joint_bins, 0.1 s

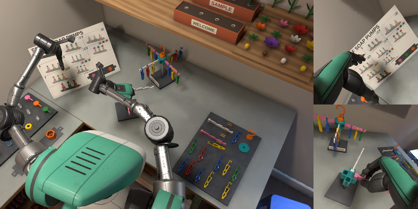R joints 117 -20 -96 55 71 -104 132, 550 160 192, 20 13 -97, 54 -84 0, 0, tips 15 40 124, 24 54 125, 6 54 125, -10 43 56, -22 41 51. L joints 109 69 -68 83 60 -93 46, 575 498 295, 1 -1 -100, -77 -64 0, 96, tips 15 12 123, 21 -106 124, 4 -106 125, -13 -107 122, -28 -104 102. Torso joints 178. Base. Camera -103 -246 1181, 54 20 -82, 35 -94 0

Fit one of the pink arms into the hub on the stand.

125 128 130 129 124 127 128 0 128 128 128 128 128 128 128 128 128 128 128 128 128 128 128 128 128 128 128 128 128 128 255 128 128 128 128 128 128 128 128 128 128 128 128 128 128 128 128 128 128 128
